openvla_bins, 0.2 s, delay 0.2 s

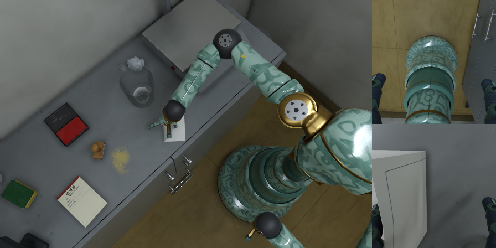R -85 11 1024, -29 33 90, -95 3 -32, 83, tips 0 -50 96, 0 49 97. L 227 330 934, 0 30 95, -69 -69 22, 83, tips 0 50 96, 0 -49 97. Camera 1015, 0 -30 -95

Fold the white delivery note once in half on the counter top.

139 126 132 128 126 134 255 128 128 128 128 128 128 128 128 128 128 128 128 255 128 128 128 128 128 128
